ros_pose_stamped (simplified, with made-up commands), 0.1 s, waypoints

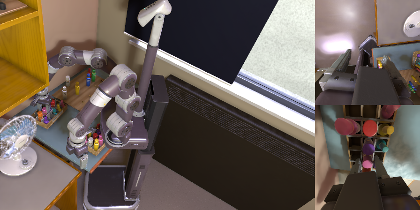R 503 -197 95, 0 0 -100, -97 24 0, 41. L 252 332 355, 1 0 -100, 59 -81 0, 94. Base. Camera 191 1021 1426, -24 -69 -69, -97 12 21
right_pose: {position: {x: 0.5032, y: -0.1972, z: 0.0953}, orientation: {x: 0.615, y: -0.788, z: 0.002, w: 0.002}}
right_gripper: {position: 0.0412}
left_pose: {position: {x: 0.2517, y: 0.3324, z: 0.3545}, orientation: {x: -0.951, y: -0.308, z: -0.007, w: 0.000}}
left_gripper: {position: 0.0940}
base: {forward: 0.0000, left: 0.0000, turn_left: 0.000}

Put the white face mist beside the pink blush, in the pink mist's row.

right_pose: {position: {x: 0.4981, y: -0.2063, z: 0.1299}, orientation: {x: 0.615, y: -0.788, z: 0.002, w: 0.000}}
left_pose: {position: {x: 0.2516, y: 0.3320, z: 0.3547}, orientation: {x: -0.953, y: -0.304, z: -0.007, w: 0.004}}
base: {forward: -0.0004, left: 0.0006, turn_left: 0.000}
